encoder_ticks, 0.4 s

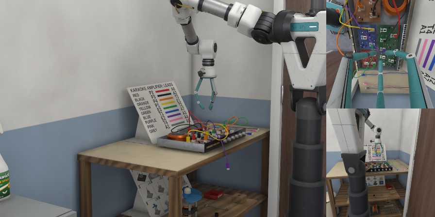R joints 129 48 96 113 -104 -48 -50, -53 -604 1003, 0 0 -100, -23 -97 0, 30, tips 0 -21 200, 19 11 199, -18 10 199. Torso joints 492. Base. Camera 1645 1029 1345, -65 -75 -15, -76 65 0
3518,2591,3136,3329,865,1497,1475,30,0,-21,200,19,11,199,-18,10,199,492,0,0,2048

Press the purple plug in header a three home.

3550,2685,3202,3238,835,1590,1187,30,0,-21,200,19,11,200,-18,10,199,491,0,0,2048
